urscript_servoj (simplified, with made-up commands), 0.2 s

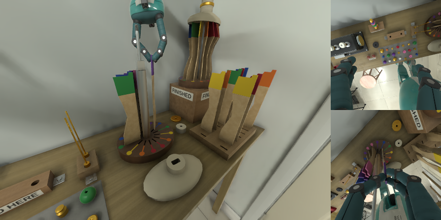R joints 109 36 -84 54 -67 102 -30, 543 -108 1049, -22 -1 -97, -31 -95 8, 0, tips 0 -8 145, 12 7 146, -12 7 146. L joints 93 97 -54 121 -64 102 -39, 340 322 1127, 1 0 -100, 0 -100 0, 126, tips 0 75 145, 12 -74 147, -12 -74 147. Torso joints 473. Base. Head -19 27. Camera 195 -30 1055, 84 -29 -45, -32 -95 0
right: servoj([1.9099, 0.6332, -1.4599, 0.9463, -1.1732, 1.7798, -0.5226])
right: rq_move(255)
right: set_thumb([0.000, -0.008, 0.145])
right: set_index([0.012, 0.007, 0.146])
right: set_middle([-0.012, 0.007, 0.146])
left: servoj([1.6306, 1.6968, -0.9438, 2.1112, -1.1109, 1.7816, -0.6811])
left: rq_move(0)
left: set_thumb([0.000, 0.075, 0.145])
left: set_index([0.012, -0.074, 0.147])
left: set_middle([-0.012, -0.074, 0.147])
set_torso([0.473])
set_base([0.000, 0.000, 0.0000])
set_head([-0.3303, 0.4712])

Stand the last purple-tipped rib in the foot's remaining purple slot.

right: servoj([1.9100, 0.5359, -1.4668, 0.7855, -1.1929, 1.7802, -0.5820])
right: set_thumb([0.000, 0.011, 0.134])
right: set_index([0.012, -0.008, 0.139])
right: set_middle([-0.012, -0.009, 0.138])
left: servoj([1.6308, 1.6969, -0.9435, 2.1117, -1.1097, 1.7810, -0.6802])
set_head([-0.3288, 0.4692])
